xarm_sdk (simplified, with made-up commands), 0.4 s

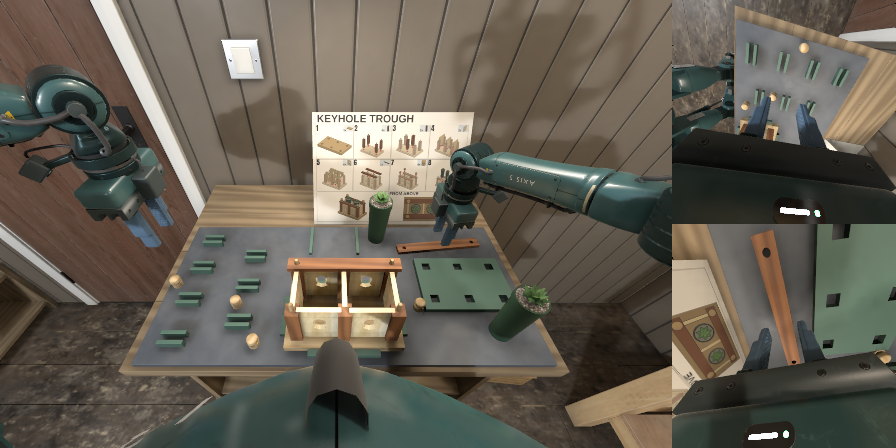R 568 -263 63, 0 0 -100, -99 -12 0, 37. L 421 297 232, 0 -1 -100, 100 1 0, 37. Base. Head 0 45. Camera 111 0 555, 71 0 -71, 0 -100 0
right.set_servo_cartesian([568.3, -263.1, 62.5, 179.9, -0.2, -83.3])
right.set_gripper_position(287)
left.set_servo_cartesian([421.1, 296.5, 231.6, -179.8, 0.7, 90.6])
left.set_gripper_position(284)
base.move(0.0, 0.0, 0.0)
head.move(0.1, 45.0)

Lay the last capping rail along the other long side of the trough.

right.set_servo_cartesian([568.1, -264.3, 51.1, 179.9, -0.1, -83.3])
left.set_servo_cartesian([420.8, 296.2, 231.0, -179.8, 0.6, 90.6])
base.move(-0.2, 0.2, 0.0)
